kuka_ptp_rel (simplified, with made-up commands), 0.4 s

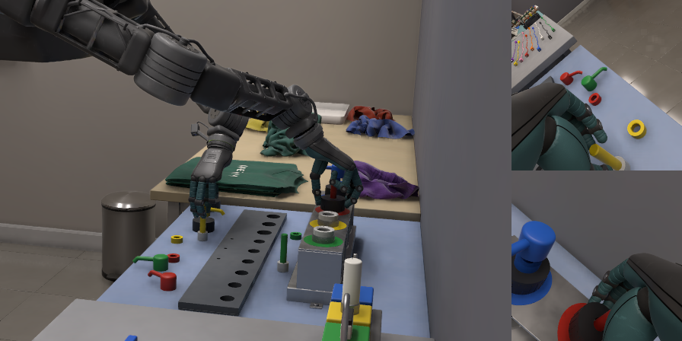R joints 65 6 -94 69 33 -59 71, 598 76 127, 0 0 -100, 99 16 0, 42, tips 14 17 124, 24 73 125, 6 74 125, -10 43 56. L joints 22 51 -63 115 71 -53 -52, 308 105 70, 0 0 -100, 13 99 0, 25, tips 15 -27 124, 24 -67 126, 6 -67 125, -10 -40 66. Torso joints 462. Base. Camera 712 -1510 559, -17 96 -23, 98 19 4

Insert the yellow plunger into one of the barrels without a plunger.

R: PTP_REL {A1 -2.74, A2 -12.26, A3 4.52, A4 -14.25, A5 -4.32, A6 -20.64, A7 25.54}
R: GRIP(27.1)
L: PTP_REL {A1 -0.04, A2 -0.05, A3 -0.04, A4 0.05, A5 -0.09, A6 0.02, A7 0.10}
L: GRIP(25.5)
